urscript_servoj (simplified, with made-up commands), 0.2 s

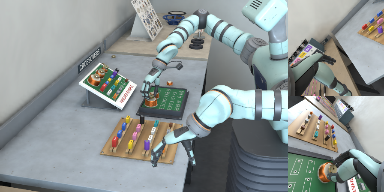R joints 114 71 -100 113 -106 44 -162, 544 -125 915, 0 0 -100, 74 68 0, 27, tips 13 20 105, 17 59 105, 4 59 105. L joints 75 121 -62 111 119 -56 29, 475 470 994, 0 0 -100, -100 1 0, 81, tips 13 10 103, 18 -89 104, 3 -90 105. Torso joints 155. Base. Camera 530 1262 1538, 3 -91 -41, -100 -4 1
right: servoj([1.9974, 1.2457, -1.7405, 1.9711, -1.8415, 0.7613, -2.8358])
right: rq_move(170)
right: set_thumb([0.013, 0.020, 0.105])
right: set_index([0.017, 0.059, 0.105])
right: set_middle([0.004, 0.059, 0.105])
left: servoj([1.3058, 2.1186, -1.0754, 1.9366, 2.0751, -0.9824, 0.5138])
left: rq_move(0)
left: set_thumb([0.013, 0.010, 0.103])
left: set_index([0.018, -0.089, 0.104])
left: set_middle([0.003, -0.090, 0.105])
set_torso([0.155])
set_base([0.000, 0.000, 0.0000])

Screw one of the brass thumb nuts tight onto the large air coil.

right: servoj([2.0042, 1.2392, -1.7443, 1.9725, -1.8650, 0.7766, -2.7984])
right: rq_move(201)
right: set_thumb([0.013, 0.025, 0.105])
right: set_index([0.017, 0.054, 0.105])
right: set_middle([0.004, 0.054, 0.105])
set_base([0.000, 0.000, 0.0005])
